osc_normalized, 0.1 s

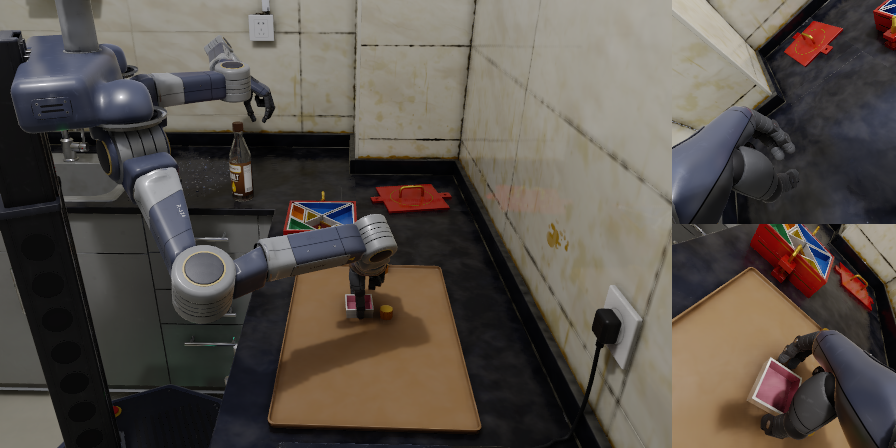R 464 -343 29, 0 0 -100, 40 92 0, 67, tips 15 6 124, 24 88 126, 6 88 126, -10 41 66, -22 39 60. L 514 480 202, 0 0 -100, -90 43 0, 18, tips 15 -31 124, 23 -64 126, 6 -64 125, -10 -40 66, -21 -39 60. Base. Camera 26 -1188 684, 37 81 -45, 91 -41 0

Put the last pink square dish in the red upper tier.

[0.000, 0.000, 0.000, 0.000, 0.000, 0.000, -0.28, 0.000, 0.015, 0.000, 0.000, -0.013, 0.000, 0.000, -0.015, 0.000, 0.000, 0.000, 0.000, 0.000, 0.000, 0.000, 0.000, 0.000, 0.000, 0.000, 0.000, 0.000, 0.62, 0.000, 0.000, 0.000, 0.000, 0.000, 0.000, 0.000, 0.000, 0.000, 0.000, 0.000, 0.000, 0.000, 0.000, 0.000, 0.000, 0.000, 0.000]
